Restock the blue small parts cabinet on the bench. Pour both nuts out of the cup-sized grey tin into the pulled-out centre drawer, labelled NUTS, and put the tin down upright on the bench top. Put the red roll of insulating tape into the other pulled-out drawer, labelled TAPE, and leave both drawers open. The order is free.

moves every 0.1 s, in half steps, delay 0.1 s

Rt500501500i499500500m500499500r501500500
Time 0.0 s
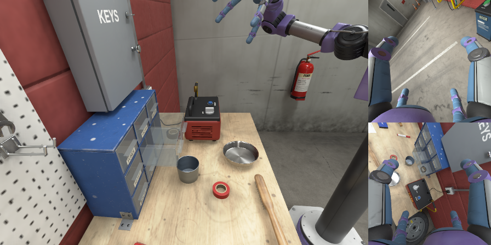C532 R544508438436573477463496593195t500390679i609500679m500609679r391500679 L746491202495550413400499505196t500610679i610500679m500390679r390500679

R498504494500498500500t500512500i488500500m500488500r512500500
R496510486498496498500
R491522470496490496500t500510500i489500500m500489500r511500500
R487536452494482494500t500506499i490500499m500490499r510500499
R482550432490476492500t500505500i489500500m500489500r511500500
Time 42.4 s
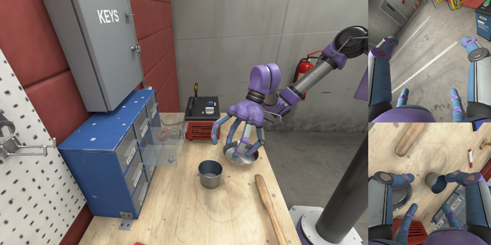C532 R538608379458586471409462518110t500435679i565500679m500565679r436500679 L745491202495550413400499506196t500610679i610500679m500390679r390500679

R594452516498500506500
R590456514498500506500
R574462514500500504500
R556470509500500504500
R532482507
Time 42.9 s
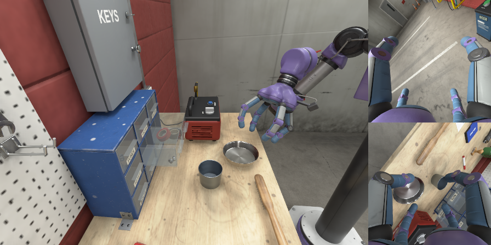C532 R562595384452582469412456518110t500435679i565500679m500565679r436500679 L746490203495550413400499505196t500610679i610500679m500390679r390500679

R516492504500500500500
R506498502
hold
R500500500
hold
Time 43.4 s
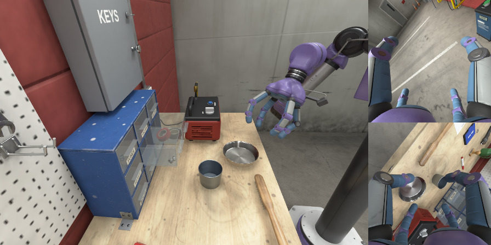C532 R567592385451582469413455518110t500435679i565500679m500565679r436500679 L746491202495550413400499505196t500610679i610500679m500390679r390500679

hold
hold
hold
hold
hold
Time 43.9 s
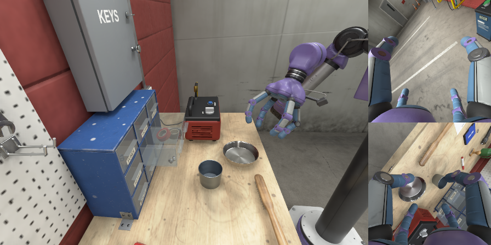C532 R566592385451582469413455518110t500435679i565500679m500565679r436500679 L745491202495550413400499505196t500610679i610500679m500390679r390500679

hold
hold
hold
hold
hold
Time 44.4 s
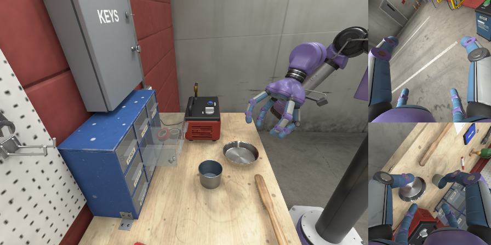C532 R566592385451582469413455518110t500435679i565500679m500565679r436500679 L746491202495550413400499505196t500610679i610500679m500390679r390500679

done
